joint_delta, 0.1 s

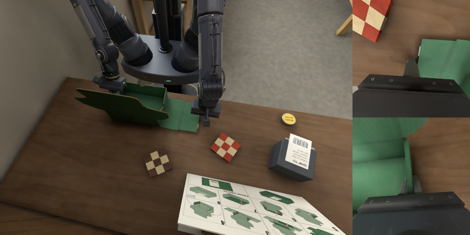R joints -29 18 -10 131 -68 25 79, 412 -130 867, 46 1 -89, -2 -100 -3, 9. L joints -31 28 -48 107 1 49 -14, 424 284 860, 0 0 -100, 0 -100 0, 0. Torso joints 431. Base. Camera 776 260 1548, -44 -12 -89, -20 98 -4

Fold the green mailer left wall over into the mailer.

R501501489506474478528491 L499506505508501485502500 B500500500
